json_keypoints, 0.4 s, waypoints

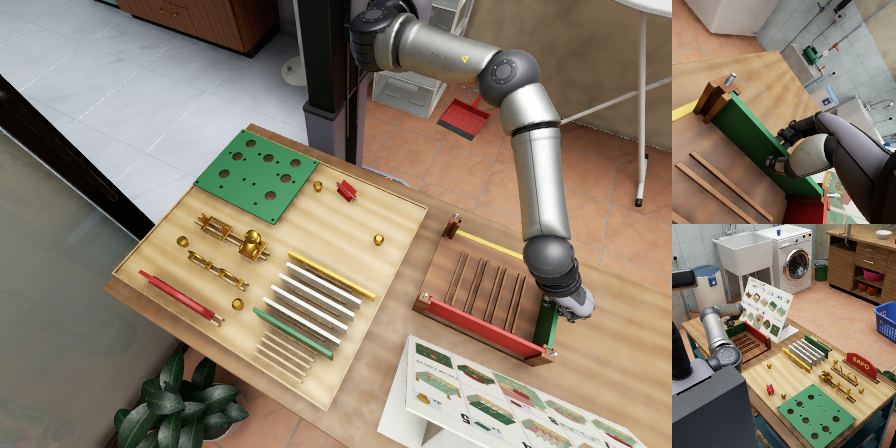R 602 -438 74, 2 0 -100, 100 0 2, 15, tips 12 25 105, 20 53 106, 5 53 106, -9 34 53. Base. Camera 311 -789 748, -24 42 -88, 89 46 -3
{"arm": {"points": [599.3, -438.2, 194.3, 583.9, -438.4, 73.9, 619.3, -438.5, 74.6], "thumb": [12.5, 25.1, 104.8], "index": [20.5, 53.1, 105.6], "middle": [4.9, 53.3, 105.8], "ring": [-8.7, 34.2, 53.2]}, "base": [0.0, 0.0, 0.000]}

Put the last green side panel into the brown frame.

{"arm": {"points": [598.1, -438.6, 219.8, 582.4, -438.7, 99.5, 618.4, -439.0, 100.2], "thumb": [12.6, 24.5, 104.9], "index": [20.5, 53.9, 105.6], "middle": [4.9, 53.4, 105.8], "ring": [-8.7, 33.9, 54.9]}, "base": [0.0, -0.1, 0.000]}
